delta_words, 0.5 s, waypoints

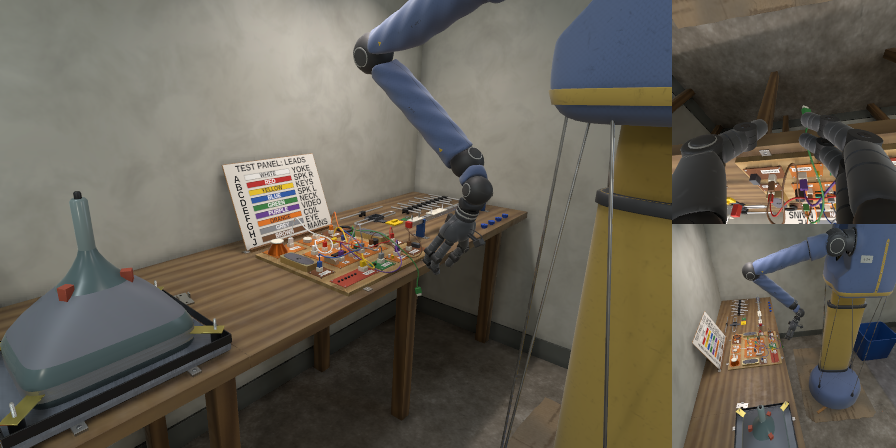R 321 482 1179, -21 92 33, -85 0 -53, 43, tips 0 -33 177, 15 31 178, -15 32 178. Base. Camera 1232, 0 29 96, 100 0 0

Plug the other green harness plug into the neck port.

R left 35 down 42 near 19 tipaway 7 ccw 25 tipright 10 open 1t500501500i500500500m500500500 B500500500
